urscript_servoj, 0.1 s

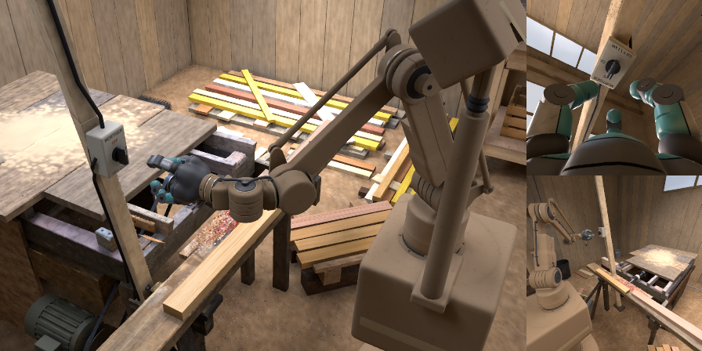R joints -52 26 129 -89 53 0, 566 411 1214, 100 -1 -1, 1 100 1, 46, tips 0 -33 120, 29 17 119, -29 17 120. Torso joints 107. Camera -118 1172 1903, 40 -71 -57, -87 -49 0
servoj([-0.9144, 0.4571, 2.2511, -1.5533, 0.9259, -0.0038])
rq_move(167)
set_thumb([0.000, -0.033, 0.120])
set_index([0.029, 0.017, 0.119])
set_middle([-0.029, 0.017, 0.120])
set_torso([0.107])

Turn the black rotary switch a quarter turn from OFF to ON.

servoj([-0.9188, 0.4597, 2.2416, -1.5685, 0.9303, 0.0038])
